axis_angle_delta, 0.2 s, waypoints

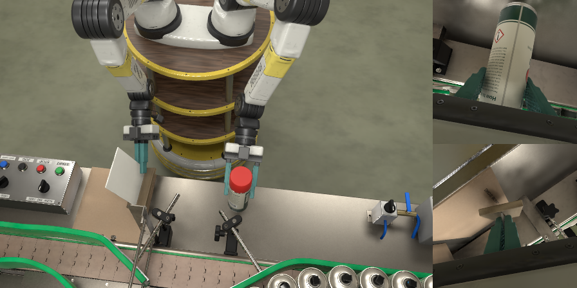R 618 -100 87, 88 12 -47, 7 93 37, 3. L 684 221 146, 88 -1 -47, 1 100 0, 65. Camera 1149 209 1240, -49 -6 -87, -12 99 0

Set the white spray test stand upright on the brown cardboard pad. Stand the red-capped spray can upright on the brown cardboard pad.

right position: 1.6 -4.2 -1.0; rotation: -0.98 -0.18 0.12 9.0; gripper: 0.0
left position: -0.3 -4.8 0.1; rotation: 0.00 0.03 -1.00 3.2; gripper: 5.5
